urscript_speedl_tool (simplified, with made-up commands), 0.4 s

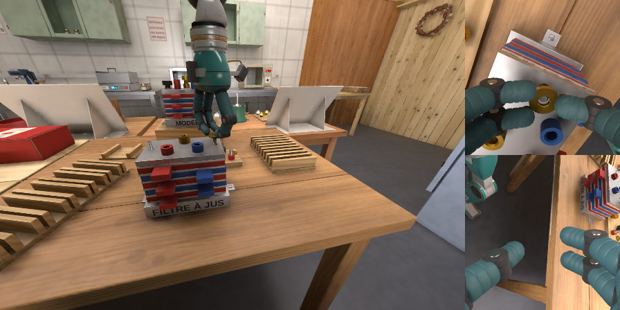R 285 -28 -29, -69 68 25, -28 -57 77, 30, tips 0 -24 145, 12 23 147, -12 23 146. L -38 110 309, 0 100 0, 57 0 -82, 14, tips 0 18 130, 12 -13 130, -12 -13 131. Base. Head 28 27. Camera 253, 0 45 89, 100 0 0

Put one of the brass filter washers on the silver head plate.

right: speedl(in_tool([0.000, 0.000, 0.000, 0.00, 0.00, 0.00]), a=5)
right: rq_move(194)
right: set_thumb([0.000, 0.000, 0.000])
right: set_index([0.000, 0.000, 0.000])
right: set_middle([0.000, 0.000, 0.000])
left: speedl(in_tool([0.001, 0.001, 0.041, 0.00, 0.01, -0.01]), a=5)
left: rq_move(255)
left: set_thumb([0.000, 0.000, 0.000])
left: set_index([0.000, 0.000, 0.000])
left: set_middle([0.000, 0.000, 0.000])
set_base([0.000, 0.000, 0.000])
set_head([0.00, 0.00])
